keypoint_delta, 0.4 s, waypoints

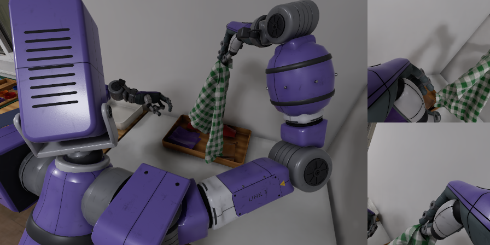R 111 195 568, -29 86 41, -17 -47 87, 0, tips 14 37 125, 24 48 125, 6 49 125, -10 43 56. L -96 447 663, 61 38 -70, -75 0 -66, 40, tips 15 -19 124, 24 -74 125, 6 -75 125, -10 -40 66. Base. Camera 1468, -2 61 79, 100 3 0

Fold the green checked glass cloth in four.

R501500500499500500499500500t503520493i497492497m499491495r500500500 L500501500500500500500500500t500501500i500500500m500501500r500500500
